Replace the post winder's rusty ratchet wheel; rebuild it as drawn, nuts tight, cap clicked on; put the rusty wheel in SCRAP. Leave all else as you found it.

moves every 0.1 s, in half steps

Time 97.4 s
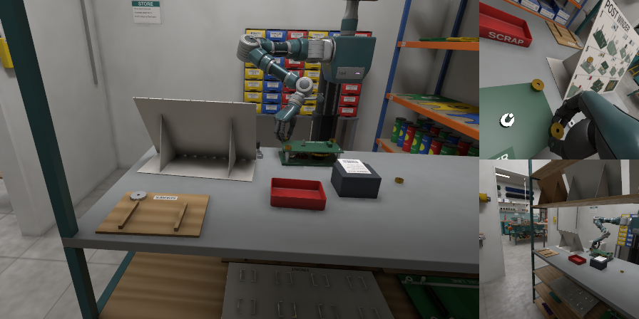C523 R552592529500600500427500431020t515530624i523564625m506565624r490543556l478542551e512508590

R502498502500390500500t501515495i499493498
R502498502500398502500
R502498502498406500500e487514594
R502498502498416500500t501516495
R502498502498428500500t501517495i499492498m500492497
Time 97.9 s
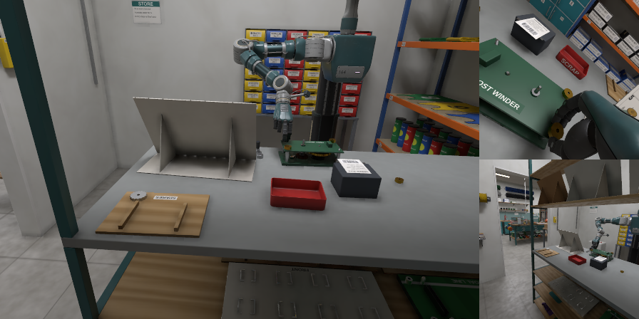C523 R552592529499600500504500400019t515530624i523563625m506564625r490543556l478542551e507512616

R502498502500436500500t501518495
R502498500500444500500t501514496i499494498m500493498
R502498500498474500500t500505499i500498499m500497499
R502498500498512500500t500500499i500501500m500501500
R504498502500544500500t500499500i500502500m500502500
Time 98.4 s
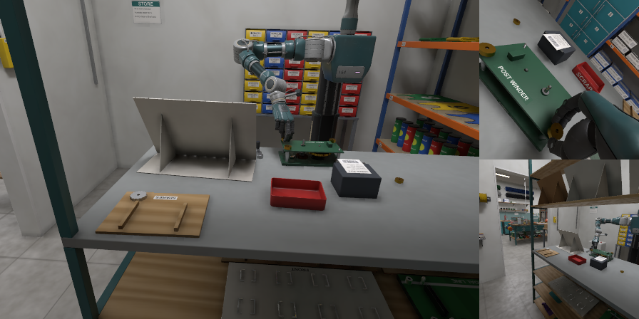C523 R552592529500600500524500403022t515528624i524564625m506565625r490543556l478542551e507512619

R504498502500560500500t500499500i500502500m500502500
R502498502500568500500t500498500i500503500m500502500
R502498500500578500500t500496500i500504500m500504500r500499501l500500501
R502500500500594500500t500496500i500504500m500505500r500498504l500498504e510500426
R504500500498606500500i500503500m500503500l500499503
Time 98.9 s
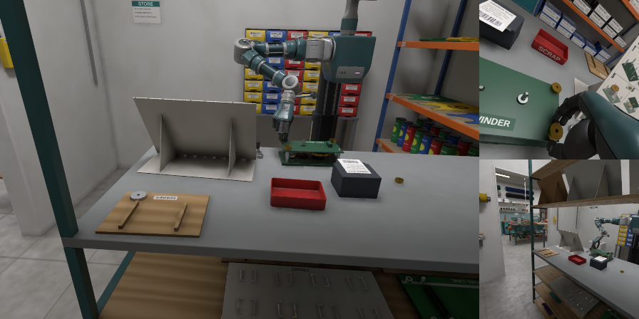C523 R552592529500600500454500411031t515524624i524569625m506571625r490541558l478541553e508512609

R504500500500612500500i500502500r500499506l501498505
R504498500500612500500t500499500l501500503
R502500502502614502500r500500502l500500503e539522400
R502500504502614500500r500500502l500500502
R504502506502614500500r500500502
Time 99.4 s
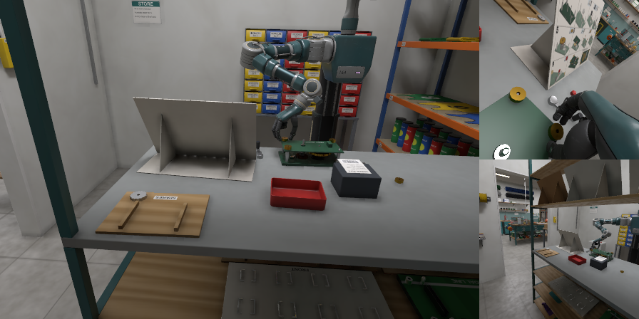C523 R552592529500600499400500492033t514523624i524571625m506571625r490541563l478540558e516515582

R504500502502614500500
R504500504502614498500r500500502l501500501e530510451
R502500504502614498500
R502498504500612500500e517500475
R502498504500612498500r500499501l500499501
